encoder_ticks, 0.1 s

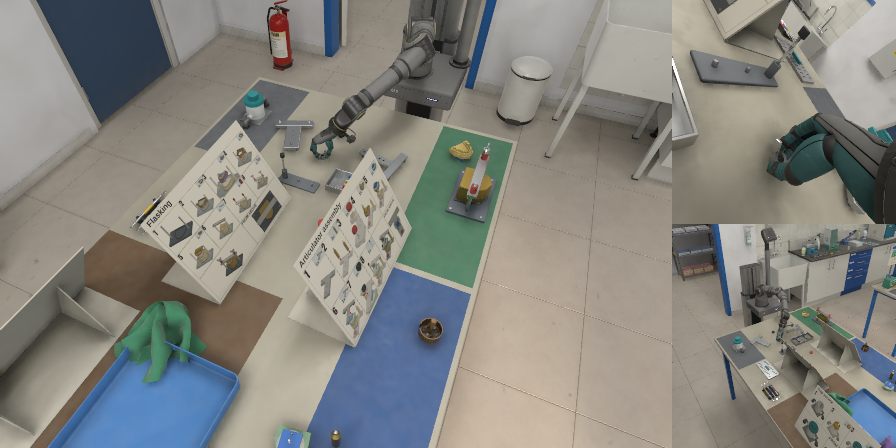R joints -20 72 -56 60 26 46 54, 640 -150 12, 0 0 -100, 40 -92 0, 12, tips 13 27 104, 18 51 105, 3 52 105. Torso joints 516. Base. Camera 1676 360 1032, -58 -26 -77, -40 92 -1
1816,2872,1408,2732,2342,2567,2663,12,13,27,104,18,51,105,3,52,105,516,0,0,2048

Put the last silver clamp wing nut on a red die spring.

1811,2840,1398,2734,2333,2592,2651,0,14,39,100,17,43,102,4,47,103,516,0,0,2048
